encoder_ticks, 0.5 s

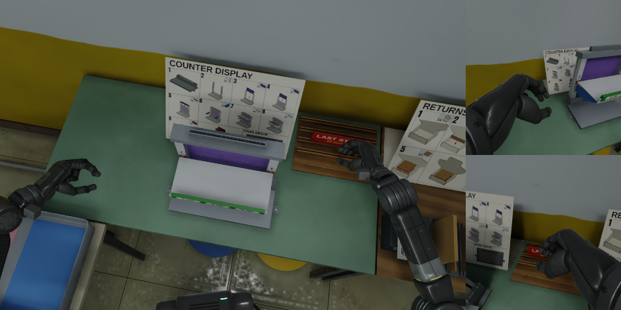R joints 117 78 -82 100 86 -52 53, 611 -374 179, 31 48 -82, 93 -32 16, 15, tips 15 32 124, 21 62 125, 4 62 125, -12 63 122, -28 65 109. L joints 121 83 -79 102 121 -56 19, 526 316 235, 10 -65 -75, -96 14 -24, 19, tips 15 -30 124, 24 -63 125, 6 -64 125, -10 -40 66, -21 -39 59. Torso joints 111. Base. Camera 224 -32 1163, 37 -2 -93, -2 -100 2
3381,2935,1118,3182,3022,1452,2648,15,15,32,124,21,62,125,4,62,125,-12,63,122,-28,65,109,3425,2995,1153,3207,3430,1411,2264,19,15,-30,124,24,-63,125,6,-64,125,-10,-40,66,-21,-39,59,111,0,0,2048

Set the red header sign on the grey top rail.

3308,2826,1085,2902,3203,1579,2426,17,15,31,125,21,63,125,4,63,125,-12,63,122,-28,65,109,3426,2995,1154,3208,3431,1411,2264,19,15,-29,124,24,-63,125,6,-64,125,-10,-40,66,-21,-39,60,110,0,0,2048
